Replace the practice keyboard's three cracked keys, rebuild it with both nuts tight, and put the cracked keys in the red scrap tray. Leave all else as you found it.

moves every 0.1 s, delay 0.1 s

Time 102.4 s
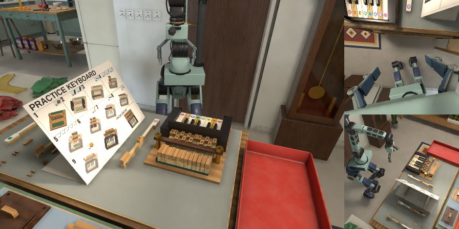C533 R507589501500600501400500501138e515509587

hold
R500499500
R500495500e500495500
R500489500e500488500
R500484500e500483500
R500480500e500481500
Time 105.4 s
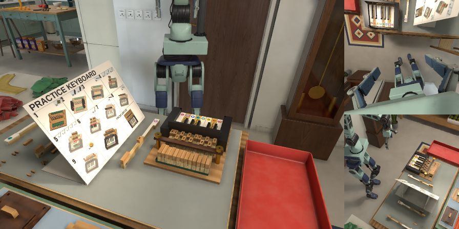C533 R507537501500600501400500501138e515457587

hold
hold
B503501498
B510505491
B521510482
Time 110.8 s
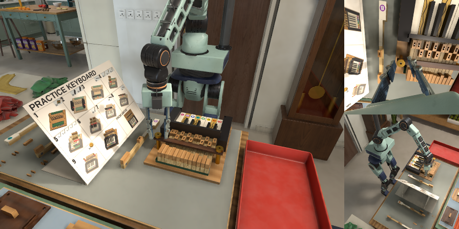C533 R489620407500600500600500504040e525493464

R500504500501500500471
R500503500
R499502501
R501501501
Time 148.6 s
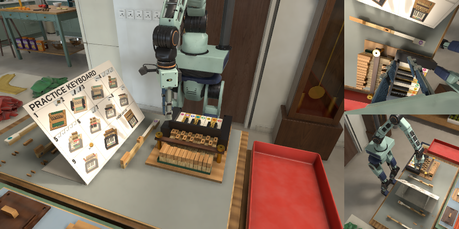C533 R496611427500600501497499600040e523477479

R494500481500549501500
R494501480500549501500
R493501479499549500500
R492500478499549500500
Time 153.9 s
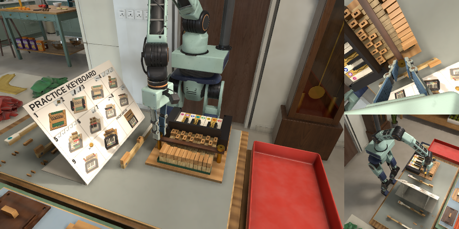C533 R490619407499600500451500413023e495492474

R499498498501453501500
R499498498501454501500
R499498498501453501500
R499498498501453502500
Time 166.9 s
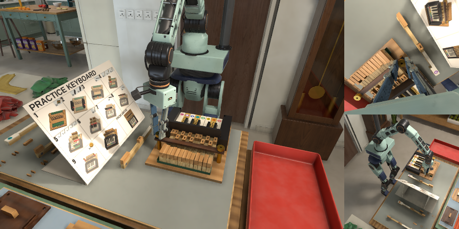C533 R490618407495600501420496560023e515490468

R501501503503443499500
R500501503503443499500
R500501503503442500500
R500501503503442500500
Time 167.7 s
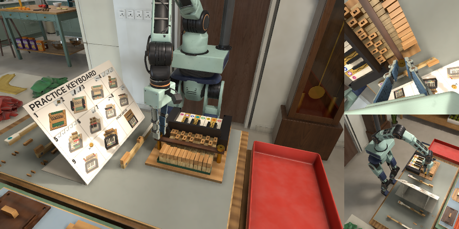C533 R490618407495600501454499411023e499491473

R498500501
R498499501
R499497501
R499495501
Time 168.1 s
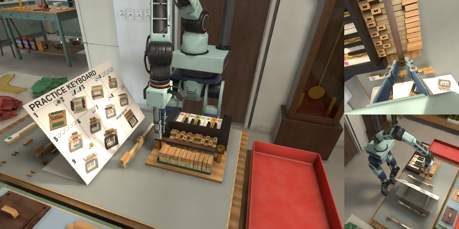C533 R490617407496600501473500404023e496492474

R499495501
R500497500500500500500
hold
hold
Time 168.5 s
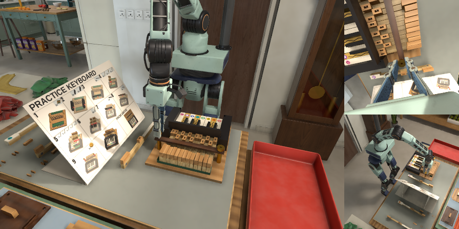C533 R490616408496600501473500404023e496491475

R502489504500507499500
R504480512500516499500
R508483526500528499500
R512492538500538499500
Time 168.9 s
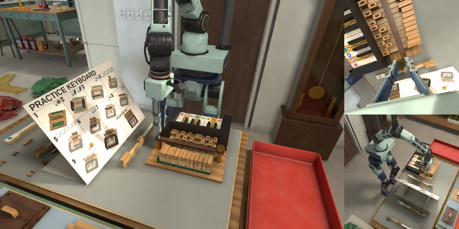C533 R492610413497600502450500413023e499484479

R513498543499543499500
R513500544499545498500
R514504544500545498500
R513509540500541499500
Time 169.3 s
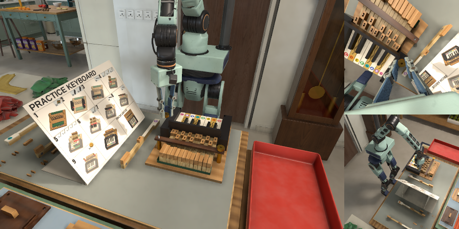C533 R498610432499600500407499462023e508474488

R508517527500530499500
R504521513500518499500
R501516504501508500500
hold
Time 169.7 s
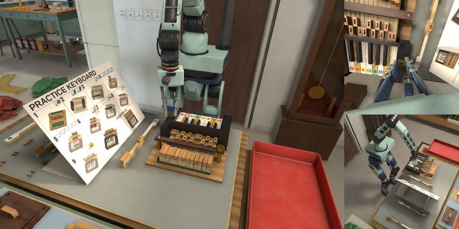C533 R500617440500600500400500493023e510474488

hold
hold
hold
R500502499
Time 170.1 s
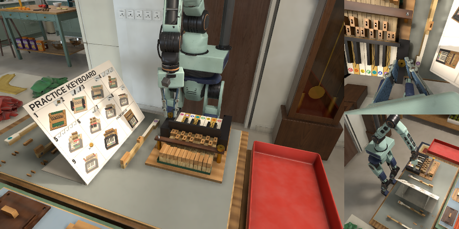C533 R500618440499600500400499493023e510474487

R500504499500500499500
R500505499
R500504500
R500504500
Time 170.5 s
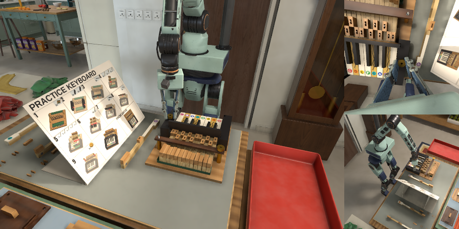C533 R500619439500600500400500493023e509475486

R500504501
R500500500
hold
hold
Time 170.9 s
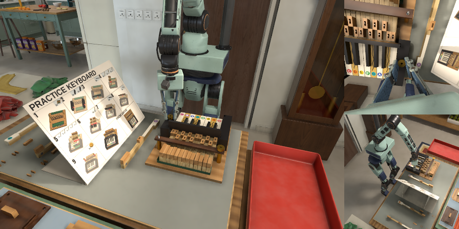C533 R500620439500600500400500493023e509476485

hold
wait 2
R500500500500500500515
R500500500500500500513
hold
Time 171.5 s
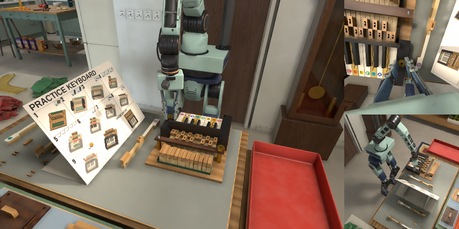C533 R500620439500600500400500493025e509476485

hold
hold
hold
R500488500500503500500
R502476497500507500504
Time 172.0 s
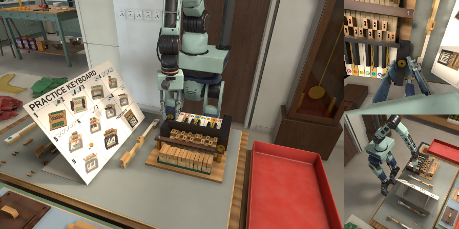C533 R500620439500600500400500493036e509476485

R513476486500521500500
R524484473500535500500
R530493465500543500500
R531499465500547500500
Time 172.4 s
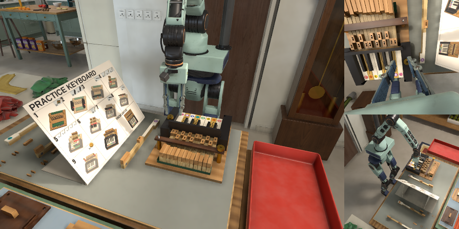C533 R505611433500600500403500523040e516472487

R530501466500549499500
R529500467500548499500
R528500468500548500500
R527501469500548500500
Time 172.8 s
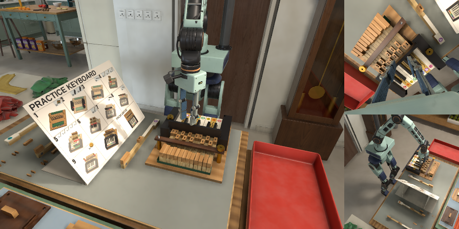C533 R518611418500600501442500582040e529477478

R528501468499549500500
R528500467499548500500
R531500465500548500500
R531501465500546500500
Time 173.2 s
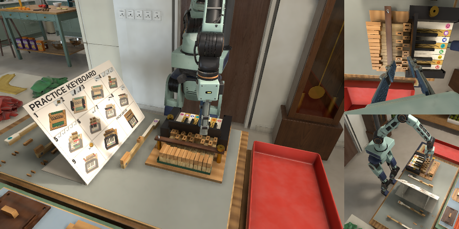C533 R532610402500600501521499598040e546488469

R527504470499536500500
R520506477499526500500
R510505488499514500500
R503502496
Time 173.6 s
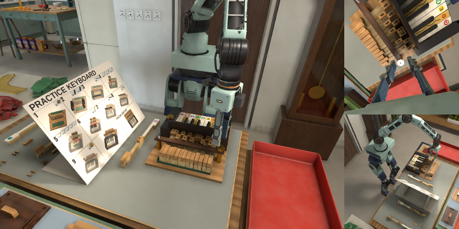C533 R543612390499600501564500577040e553497464

hold
hold
R499507499
R499513498500500499500
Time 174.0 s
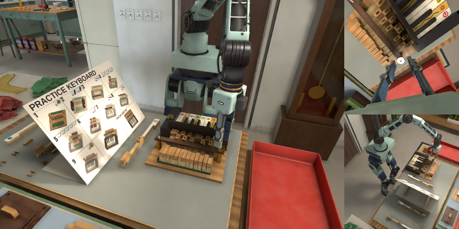C533 R543612390499600500565500576040e553496464

R499515499
R499512499
R499507500
hold
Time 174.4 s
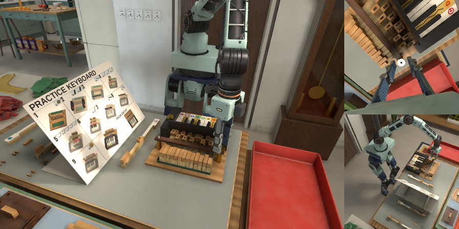C533 R543618389500600500565499576040e553499462

hold
hold
R500500500499500500471
hold
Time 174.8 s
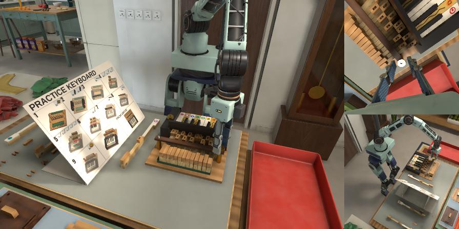C533 R542619389500600500565500576040e553499462

R501500500500500500500
hold
hold
hold
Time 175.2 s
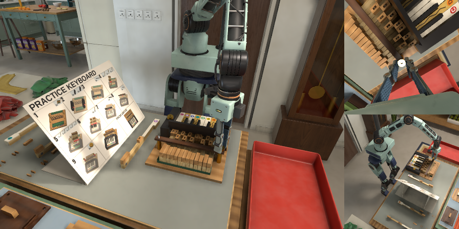C533 R542618389500600500565500576023e553499462

R500500501500497500500
R500500501500480500500
R501500501500462500500
R501500500500454500500
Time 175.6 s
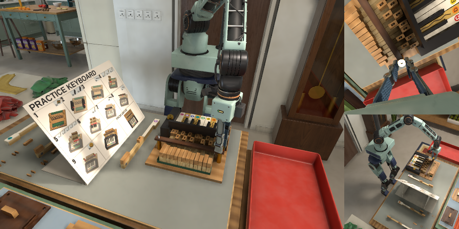C533 R542618389500600500541500591023e550499461

R501500500500452500500
R501499500500453500500
R501499501499452500500
R501499501499453500500
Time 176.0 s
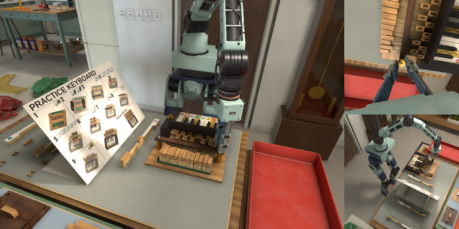C533 R542619389500600500471500596023e544498461

R500499500500453500500
R500499500500453500500
R500499500500452500500
R500499500500453500500
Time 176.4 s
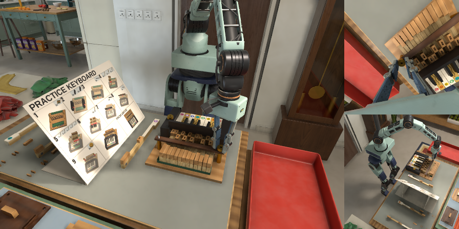C533 R542619389500600500415500553023e538497460

R500499500500453501500
R500499501499453501500
R500499500500453501500
R500499500500453501500
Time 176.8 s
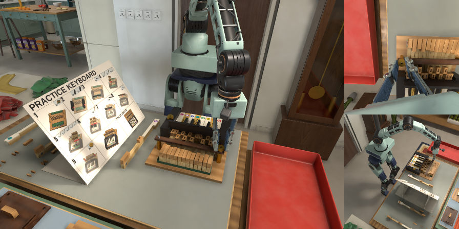C533 R542619389499600500401499485023e532498460

R499499500500453501500
R499499500500452501500
R499499500500453501500
R499498500500453501500
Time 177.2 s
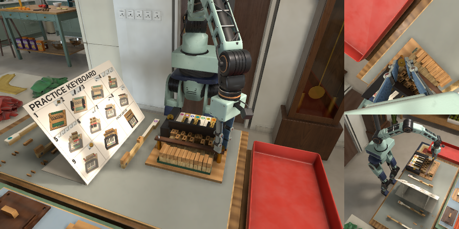C533 R543619389499600500429499430023e527499460

R499498499500453501500
R499498499500453500500
R499498499500453500500
R500498499500454501500
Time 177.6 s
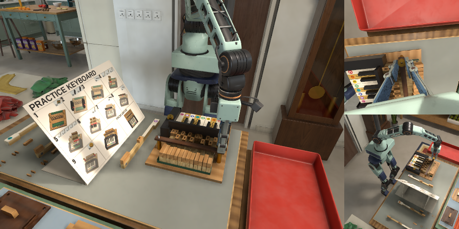C533 R543619389499600500501500400023e520501459

R500498498500453501500
R500498498500453501500
R500499498500452501500
R500499498500453501500
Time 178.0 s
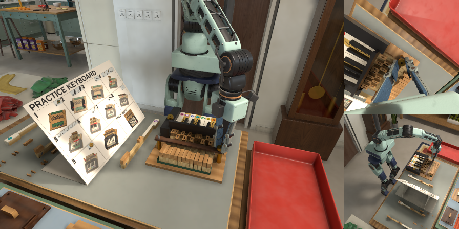C533 R543619390498600501566502425023e515504458

R500499498500453502500
R500499498500452502500
R500499498501452501500
R500499498501459501500
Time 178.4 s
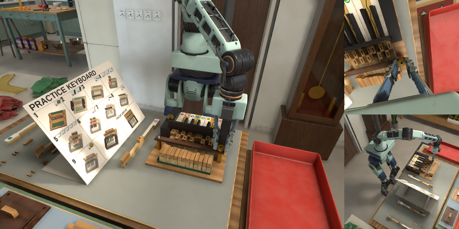C533 R542619390497600500599503487023e510507458

R500499498500477501500
hold
hold
R500500500500500500500
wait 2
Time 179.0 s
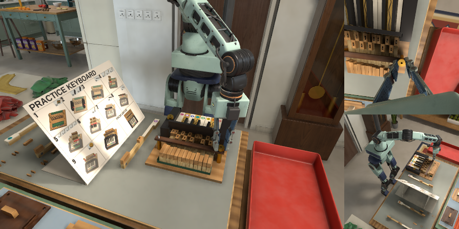C533 R542619390496600500600504508023e509508458

hold
hold
R500500500500500500500
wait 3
R500500500500500500515
R500500500500500500511
hold
hold
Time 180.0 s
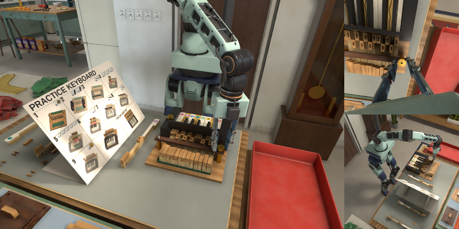C533 R542619389496600500600504508034e509508458

R501500500499509500500
R501499499498531500500
R501499498498549500500
R500499499499555500500
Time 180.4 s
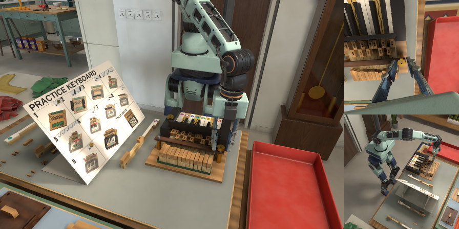C533 R543619389496600499597504477034e510506458

R500499500499556499500
R500499500498556499500
R500500500498555500500
R500500500499556500500
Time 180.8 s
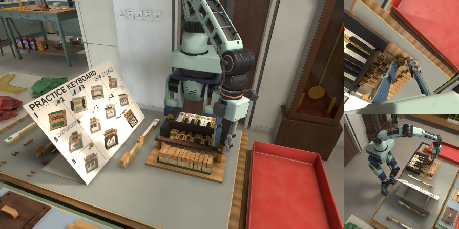C533 R543618389496600500548501412034e517502459

R500500499499556499500
R500500500498555499500
R500500500498556500500
R500499500499556500500
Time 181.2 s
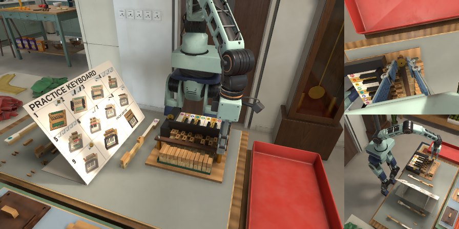C533 R543618389496600499455498411034e526499459

R500500500499555500500
R500500500498555500500
R500500500498556500500
R500500500498556499500
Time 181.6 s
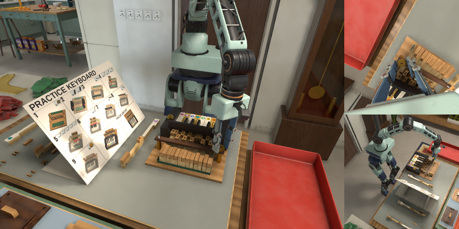C533 R543618389496600500404496473034e534498460

R500500500498556499500
R500500501498556500500
R500500501499556500500
R500500500499555499500
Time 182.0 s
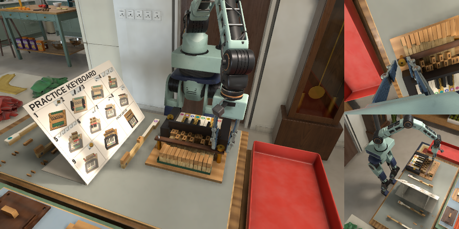C533 R543618389496600500411497546034e540497461

R499500500498555499500
R500500500498555500500
R500500500498556500500
R500500500498556500500
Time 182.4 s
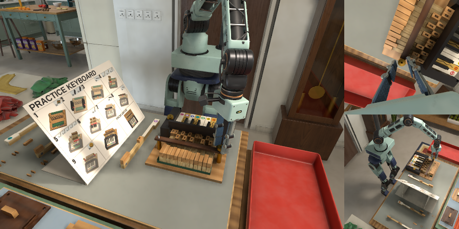C533 R543618389496600500486500599034e549498461

R500500500498555500500
R500500500498556500500
R500500500499547500500
R500500500499526500500
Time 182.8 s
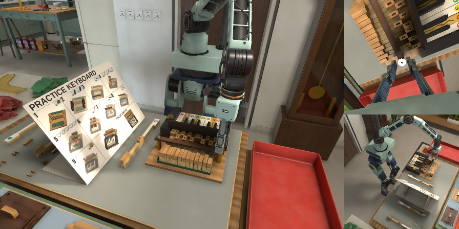C533 R543618389496600500560502580034e556500462

hold
hold
R500501501500500500477
R500501502500496500500
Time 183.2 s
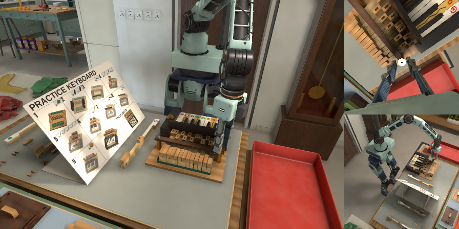C533 R543618389496600500566503575033e557500462

R500501502501476500500
R499500501502455500500
R499500501502446500500
R500500501502445500500
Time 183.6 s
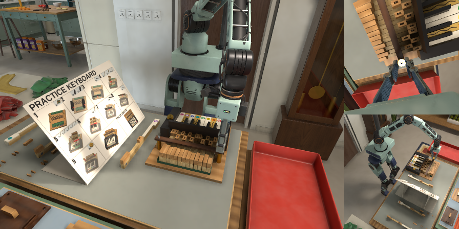C533 R543618389496600499516501599023e552498462

R500500501502444501500
R500500501503443501500
R500500501503444501500
R500500501503444500500
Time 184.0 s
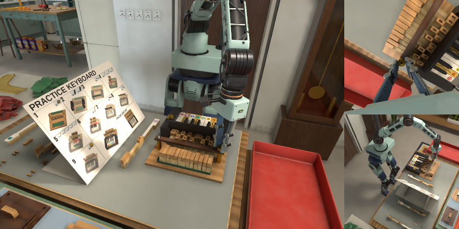C533 R542618389496600499437498577023e544497462

R500500501503444500500
R500500501503445501500
R500500501503444501500
R499500501503444501500
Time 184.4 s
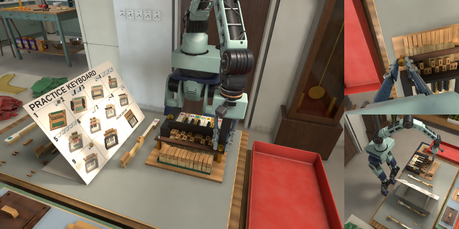C533 R542618389497600499400497504023e536497461

R499500501502444501500
R499500501502444501500
R499500501502444501500
R499500501502444501500
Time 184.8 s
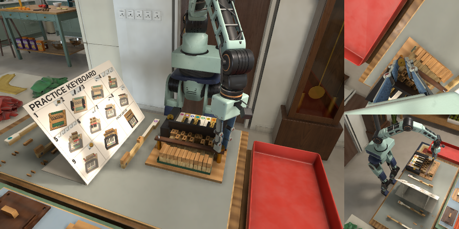C533 R543618389497600499431497428023e529498460

R499500501502444501500
R499500501502444501500
R499500501502444501500
R499500500502444501500
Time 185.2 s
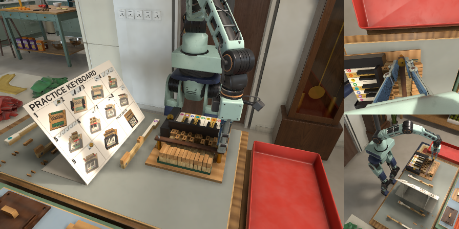C533 R543618389496600499509499400023e522500459

R499500500502445501500e480510497
R499500500502444501500
R499500500503444501500
R499500500503445501500
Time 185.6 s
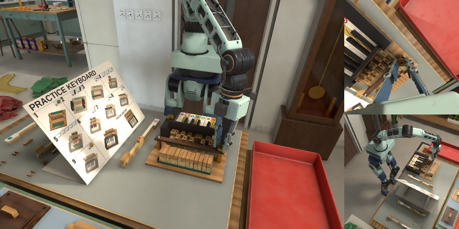C533 R543618390496600499574502432023e515503459

R499500500502444501500
R499500500501447501514
R499500500501468501511
R499500500501489500500
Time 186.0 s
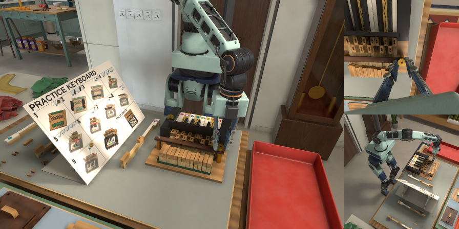C533 R542618390496600499600504503029e509506458

hold
R501500500500504500500
R501501500500524500500
R501500500499545500500
